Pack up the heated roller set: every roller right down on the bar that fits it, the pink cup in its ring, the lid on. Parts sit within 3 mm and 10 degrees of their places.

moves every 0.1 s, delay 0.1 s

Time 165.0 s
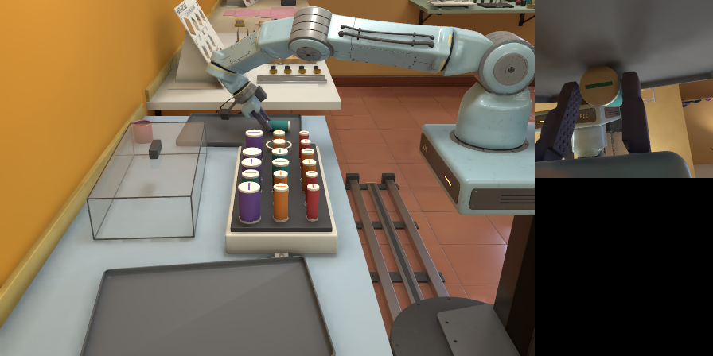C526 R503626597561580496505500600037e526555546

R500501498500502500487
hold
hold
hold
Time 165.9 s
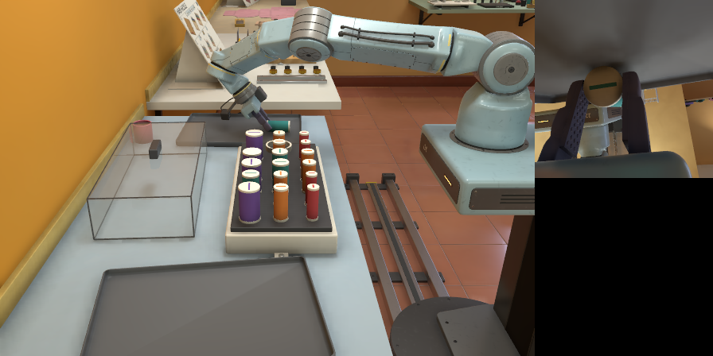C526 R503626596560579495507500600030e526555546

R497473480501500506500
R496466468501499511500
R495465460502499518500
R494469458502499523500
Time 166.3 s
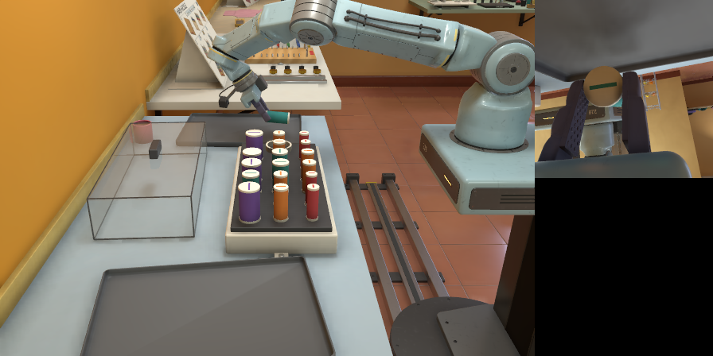C526 R502615588553585496507500600030e527541535

R494470456502499527500
R494470452502498529500
R494471451502498530500
R493473450502498530500
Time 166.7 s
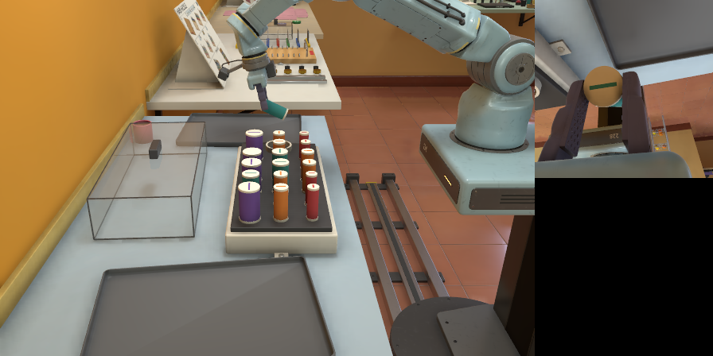C526 R500602568516599499504500600030e539515513

R493476452502499529500e544458467
R493478453501499528500e544462475
R494482460501499524500e538469487
R495486468501499519500e532473499
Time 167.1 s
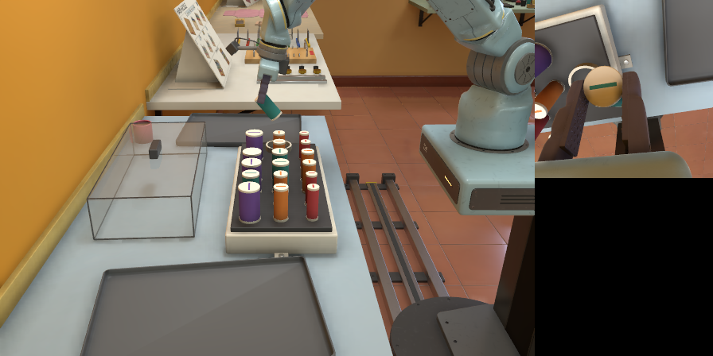C526 R498591547473596501502500600030e558496498

R496489473501499516500e525478505
R497490474500499515500e520486497
R497492475500500513500e514497482
R496494474500500513500e509508465
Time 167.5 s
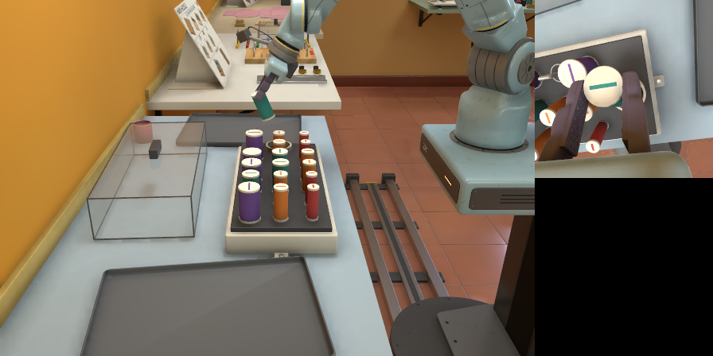C526 R496586534448586501501499600030e570486498

R495494470501499516500e508519447
R495493465501499519500e510526440
R494501460501500518500
R494511458500500515500
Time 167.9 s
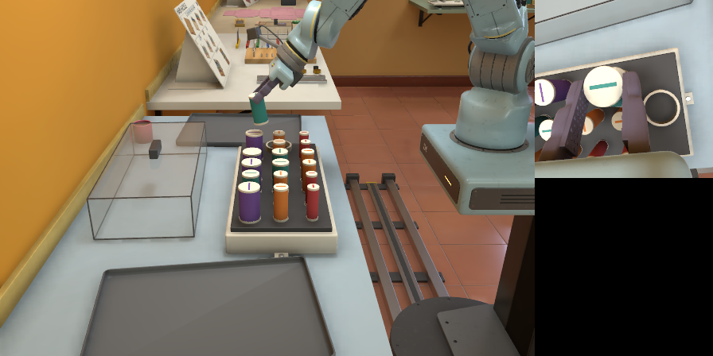C526 R495584521430572501501499600030e575493478

R495518469500499509500
R498520486
R499514497500500501500
hold
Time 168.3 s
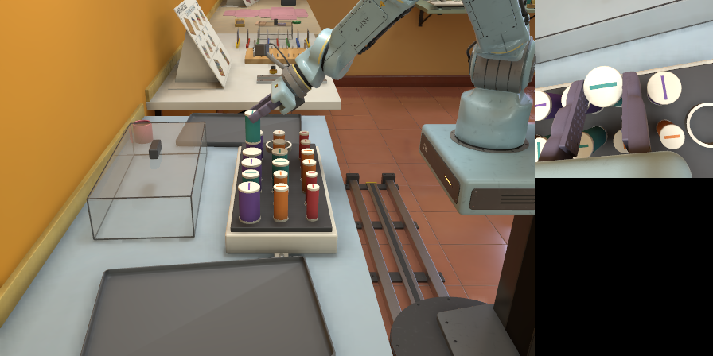C526 R493590508421561501500499600030e576508460

R500501500
hold
hold
R500502499
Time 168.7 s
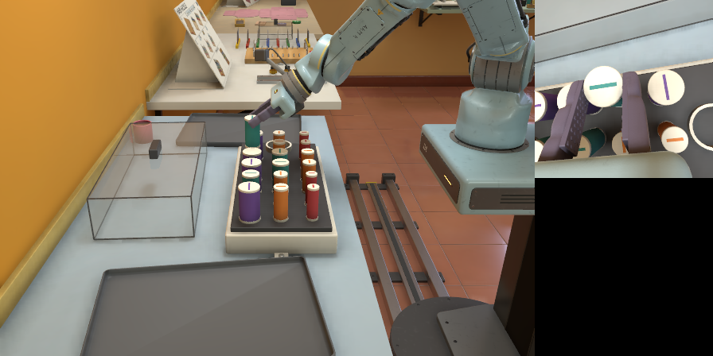C526 R493591508421561501501499600030e575509459

R501505499
R501512500500500499500
R500518501
R499522500
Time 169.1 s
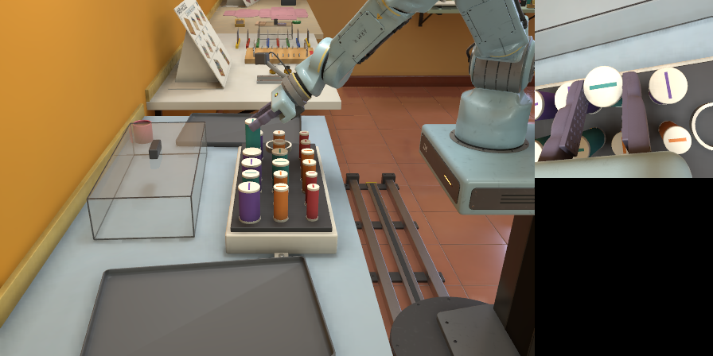C526 R494594508421561501501499600030e574511458

R500522500
R500518500
R500511500
R500505500
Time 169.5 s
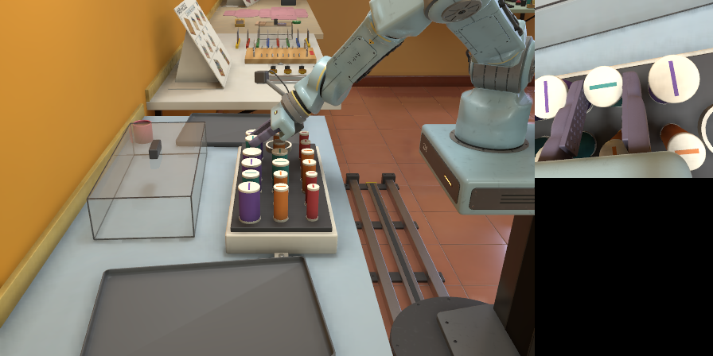C526 R493603508421561502501498600030e570520455

R500502500
hold
hold
R500500500500500500510
R500500500500500500505
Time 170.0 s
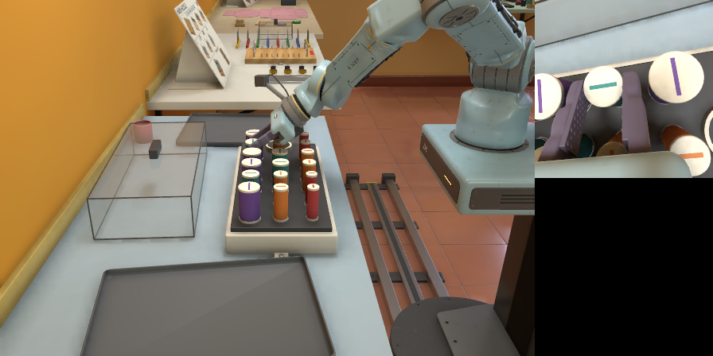C526 R493604508421561501501499600030e569522455

hold
hold
R500497500
R500488501
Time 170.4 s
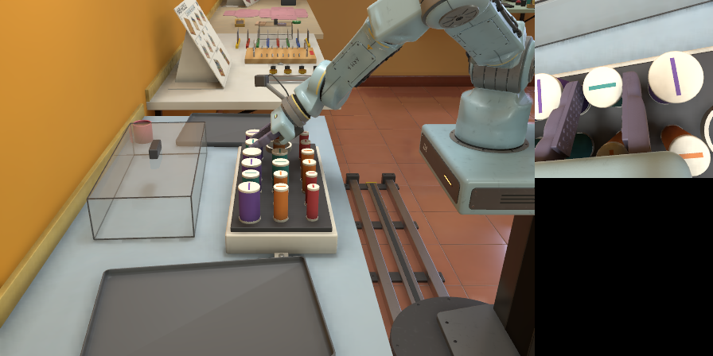C526 R493604508421561501501499600035e569522455

R497477504
R491464511
R480460521500502500526
R469468535500507500500
